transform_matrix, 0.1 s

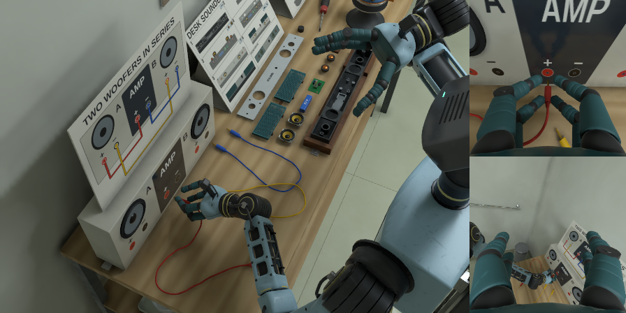R 301 11 617, 35 91 -24, 90 -25 34, 112, tips 19 -66 131, 19 66 131, -19 66 131, -19 -66 131. L 592 162 76, 86 24 -45, 27 -96 0, 15, tips 19 15 131, 19 -16 131, -19 -12 131, -19 12 131. Base. Camera 8 603 1266, 40 -43 -81, -74 -67 -1
right matrix: -0.253 0.904 0.346 0.301 0.333 -0.254 0.908 0.011 0.908 0.345 -0.236 0.617; gripper: 0.112; thumb: 0.019 -0.066 0.131; index: 0.019 0.066 0.131; middle: -0.019 0.066 0.131; ring: -0.019 -0.066 0.131
left matrix: 0.433 0.269 0.860 0.592 0.125 -0.963 0.238 0.162 0.893 0.004 -0.451 0.076; gripper: 0.015; thumb: 0.019 0.015 0.131; index: 0.019 -0.016 0.131; middle: -0.019 -0.012 0.131; ring: -0.019 0.012 0.131
base: 0.000 0.000 0.000

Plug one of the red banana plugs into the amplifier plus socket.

left matrix: 0.439 0.269 0.857 0.605 0.119 -0.963 0.241 0.167 0.890 -0.004 -0.455 0.076; middle: -0.019 0.000 0.126; ring: -0.020 0.000 0.126
